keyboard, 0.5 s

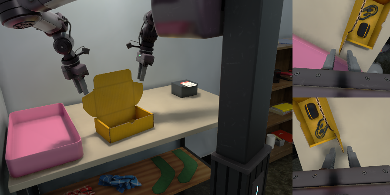R -41 293 1122, -24 97 -9, -35 0 94, 28. L -282 293 947, 16 97 20, 78 0 -63, 27. Base. Camera 500, -2 33 94, 100 5 0

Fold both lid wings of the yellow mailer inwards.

R> d2 f30 s6 x6 L> d5 f30 s4 x8
